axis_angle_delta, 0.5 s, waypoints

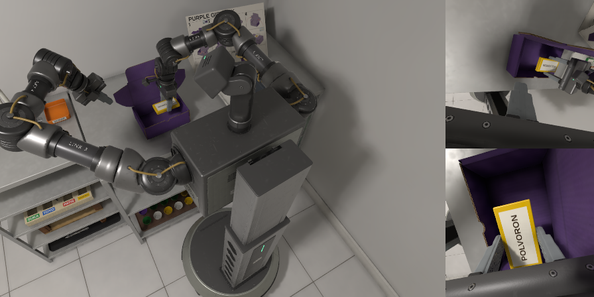R 537 33 104, 0 14 -99, 100 -4 -1, 54. L 538 258 245, -1 -50 -87, -1 -87 50, 0. Base. Camera -370 346 1091, 47 -33 -82, -54 -84 3

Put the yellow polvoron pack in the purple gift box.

right position: 0.2 0.5 -7.1; rotation: -0.52 -0.85 0.01 0.5; gripper: 5.2
left position: 0.0 0.0 0.0
